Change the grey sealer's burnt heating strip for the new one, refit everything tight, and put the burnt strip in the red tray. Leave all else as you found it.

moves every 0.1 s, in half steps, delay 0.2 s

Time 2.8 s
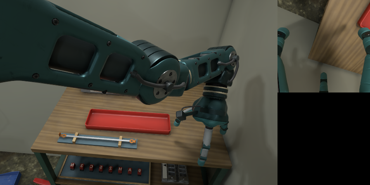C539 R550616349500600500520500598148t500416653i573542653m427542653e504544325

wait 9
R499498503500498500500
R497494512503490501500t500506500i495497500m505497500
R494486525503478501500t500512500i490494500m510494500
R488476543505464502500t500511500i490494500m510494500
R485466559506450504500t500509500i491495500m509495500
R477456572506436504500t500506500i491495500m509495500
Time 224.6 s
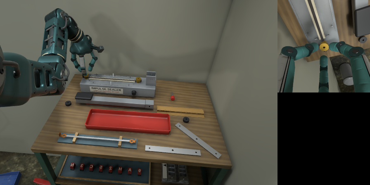C539 R443617439500600500419500441026t500479652i519511653m481511652e438577365

R500500500500554500500
R500500500500550500500
R500498500500542500500
R500498500500532500500
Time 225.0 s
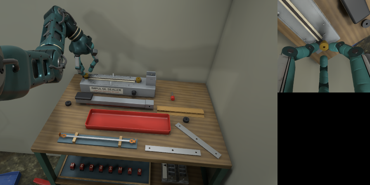C539 R443616438500600500403500476026t500479652i518511653m481511652e436570369

R500498500500520500500
hold
R500500500
hold
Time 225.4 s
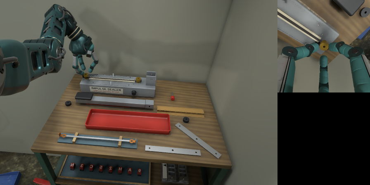C539 R443616439500600500400500497026t500479652i518510653m481511652e436564373

hold
hold
hold
R499498498
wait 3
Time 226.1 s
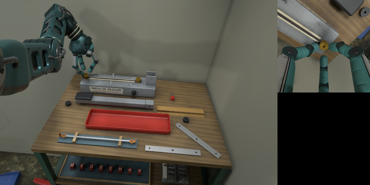C539 R443616438500600500400500496026t500479652i518510653m481511652e436564373

R499514498500502500500
R499526498
R499528498
R500520500
R500512500
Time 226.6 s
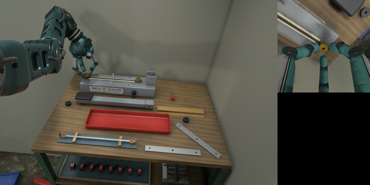C539 R443619438500600500400500497026t500479652i518510653m481511652e436565372

hold
hold
hold
R500500500497500499500t500505500i495497500m504498500
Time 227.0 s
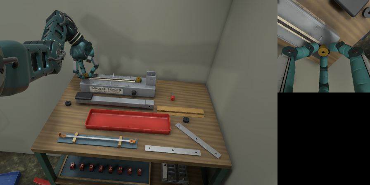C539 R443622438500600500400500497026t500479652i518510653m481511652e436565372

hold
R501498502500500500500t500505500i495497500m504497500
Rt500501500i498499499m501499500
Rt500504498i494496496m506497497
Rt500506497i492495495m508495496
